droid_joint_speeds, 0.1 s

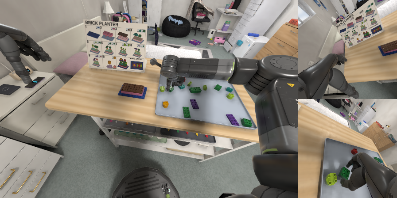R joints 110 40 -106 100 61 -93 113, 574 -252 28, 0 0 -100, 61 -79 0, 25, tips 15 19 124, 15 75 125, 6 43 74, -10 40 66, -21 39 60. L joints 98 50 -43 109 71 -111 46, 497 260 262, 0 -1 -100, -100 0 0, 96, tips 15 12 123, 21 -106 124, 4 -106 125, -13 -107 122, -28 -104 102. Torso joints 172. Base. Head -11 40. Camera 165 -17 447, 62 -15 -77, -20 -98 4

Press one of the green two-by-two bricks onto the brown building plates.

[0.00, 0.00, 0.00, 0.00, 0.00, 0.00, 0.00, 0.74, 0.000, 0.000, 0.000, 0.000, 0.000, 0.000, 0.000, 0.000, 0.000, 0.000, 0.000, 0.000, 0.000, 0.000, 0.000, 0.00, 0.00, 0.00, 0.00, 0.00, 0.00, 0.00, 0.00, 0.000, 0.000, 0.000, 0.000, 0.000, 0.000, 0.000, 0.000, 0.000, 0.000, 0.000, 0.000, 0.000, 0.000, 0.000, 0.000, 0.000, 0.000, 0.00, 0.00, 0.00]
